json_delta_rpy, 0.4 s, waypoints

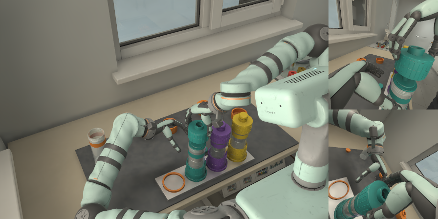R 386 62 244, 0 0 -100, 93 38 0, 61, tips 13 1 104, 17 75 105, 3 74 105. L 425 93 173, -62 -49 -61, -62 78 0, 76, tips 13 5 105, 17 -83 105, 3 -84 105. Base. Camera -157 447 886, 68 -34 -65, -46 -89 -3

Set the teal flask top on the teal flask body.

{"right": {"position": {"x": 0.3, "y": -0.4, "z": 0.0}, "grip": 0.57, "thumb": {"thumb_x": 0.0, "thumb_y": 9.6, "thumb_z": 0.0}, "index": {"index_x": -0.1, "index_y": -5.1, "index_z": 0.1}, "middle": {"middle_x": 0.0, "middle_y": -4.5, "middle_z": -0.2}}, "left": {"position": {"x": -1.0, "y": -1.8, "z": -18.1}, "rotation": {"roll": -2.0, "pitch": 2.7, "yaw": -0.4}, "thumb": {"thumb_x": 0.0, "thumb_y": -0.1, "thumb_z": 0.0}, "index": {"index_x": 0.0, "index_y": -0.1, "index_z": 0.0}, "middle": {"middle_x": 0.1, "middle_y": 0.6, "middle_z": 0.0}}, "base": {"forward": 0.0, "left": 0.1, "turn_left": 0.0}}
